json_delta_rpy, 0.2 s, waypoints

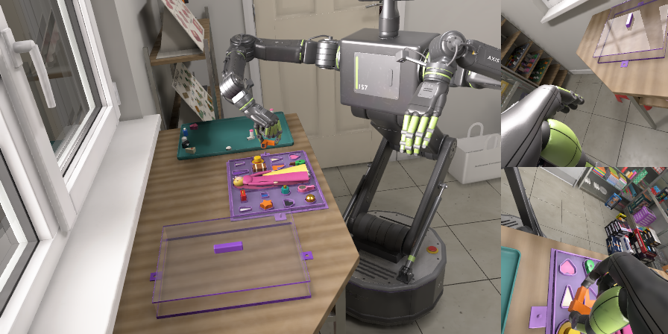R 390 -239 79, -1 0 -100, -32 95 0, 22, tips 15 22 124, 15 72 125, 6 45 63, -11 42 56, -22 42 51. L 454 288 241, 0 0 -100, -100 0 0, 96, tips 15 12 123, 21 -106 124, 4 -106 125, -13 -107 122, -28 -104 102. Base. Camera 1428 668 762, -62 -61 -49, -65 75 -11

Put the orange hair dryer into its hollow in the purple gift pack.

{"right": {"position": {"x": 15.6, "y": 30.7, "z": -1.3}, "rotation": {"roll": 0.4, "pitch": -0.3, "yaw": 14.8}, "grip": 0.07, "thumb": {"thumb_x": 1.1, "thumb_y": 10.1, "thumb_z": -1.7}, "index": {"index_x": 0.9, "index_y": -9.4, "index_z": -1.7}, "middle": {"middle_x": 0.0, "middle_y": 0.0, "middle_z": -0.1}, "ring": {"ring_x": -0.2, "ring_y": 0.3, "ring_z": -0.3}, "little": {"little_x": 0.6, "little_y": -0.5, "little_z": 0.3}}, "left": {"position": {"x": 0.3, "y": 0.1, "z": -0.3}}, "base": {"forward": 0.0, "left": 0.3, "turn_left": 0.0}}
